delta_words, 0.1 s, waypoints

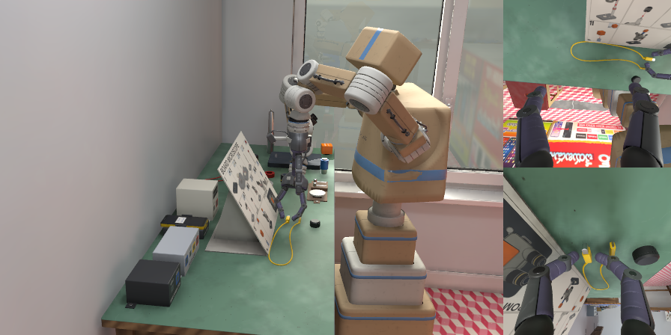R 136 766 1718, -19 87 -45, 92 0 -38, 25, tips 0 -21 146, 0 20 146. L 134 545 1467, 0 100 0, 0 0 100, 126, tips 0 75 146, 0 -74 147. Base. Camera 785, 0 33 95, 100 -1 0

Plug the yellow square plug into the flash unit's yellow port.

R down 2 near 1 tipaway 0 close 1t500500500i500500500 L right 0 tipaway 0 B500501500
